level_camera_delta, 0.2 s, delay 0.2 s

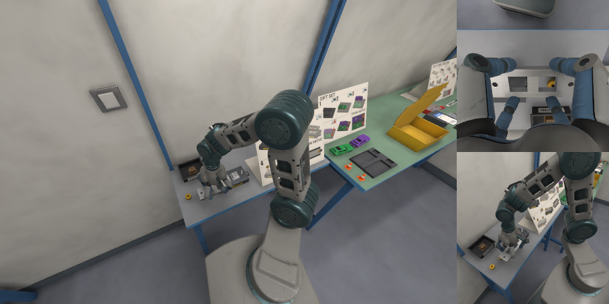R -61 673 399, 0 100 -1, -94 0 34, 78, tips 0 -49 157, 49 0 157, 0 48 157, -48 0 157. Base. Camera 761, 0 74 67, 100 0 0

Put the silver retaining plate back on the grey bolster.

R556498569500500500485t500521495i468500490m500468490r532500490 B500500500
